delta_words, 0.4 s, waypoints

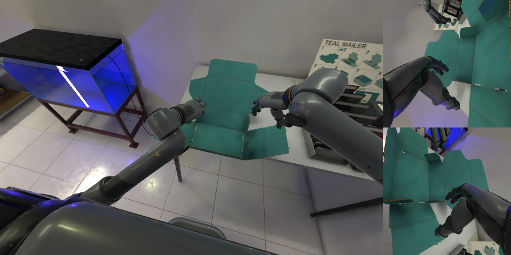R 281 413 362, 31 95 7, -56 12 82, 80, tips 17 -2 124, 28 95 125, 6 95 125, -17 95 121. L -1 452 410, -10 80 59, -84 25 -48, 85, tips 17 3 124, 28 -98 125, 6 -99 125, -17 -99 121. Base. Camera 1368, 0 79 61, 100 0 0

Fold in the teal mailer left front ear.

R left 50 down 2 away 11 cw 3 tipright 5 close 1t500500500i500500500m500500500r500500500 L left 15 up 4 near 12 tipaway 7 ccw 15 tipright 3 close 4t500499500i500502500m500502500r500502500 B500500500
